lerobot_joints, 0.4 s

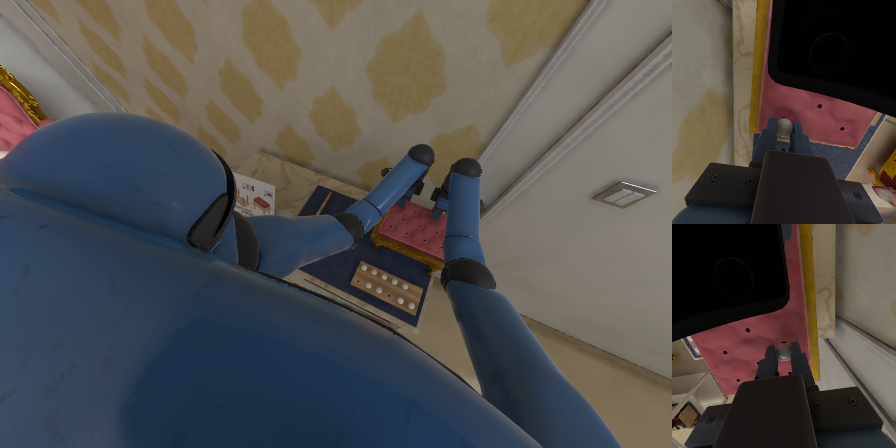R joints -19 45 52 -1 -97 -79, 655 -32 235, 0 0 -100, 99 14 0, 22. L joints -11 35 69 1 -103 -71, 637 94 236, 0 0 -100, -99 -14 0, 22. Torso joints 830. Base. Camera 98 14 941, 39 29 -87, 57 -82 -2
{"right_j1.pos": -19.5, "right_j2.pos": 44.5, "right_j3.pos": 51.9, "right_j4.pos": -0.8, "right_j5.pos": -96.5, "right_j6.pos": -78.9, "right_grip.pos": 23, "left_j1.pos": -10.9, "left_j2.pos": 35.3, "left_j3.pos": 68.5, "left_j4.pos": 0.6, "left_j5.pos": -103.2, "left_j6.pos": -71.1, "left_grip.pos": 23, "t1.pos": 830.3, "forward.pos": 0.0, "left.pos": 0.0, "turn_left.pos": 0.0}

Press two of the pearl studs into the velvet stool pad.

{"right_j1.pos": -19.4, "right_j2.pos": 44.6, "right_j3.pos": 50.4, "right_j4.pos": -0.8, "right_j5.pos": -95.0, "right_j6.pos": -78.9, "right_grip.pos": 0, "left_j1.pos": -10.9, "left_j2.pos": 34.9, "left_j3.pos": 67.6, "left_j4.pos": 0.6, "left_j5.pos": -101.9, "left_j6.pos": -71.2, "left_grip.pos": 0, "t1.pos": 830.3, "forward.pos": -0.1, "left.pos": 0.1, "turn_left.pos": 0.0}
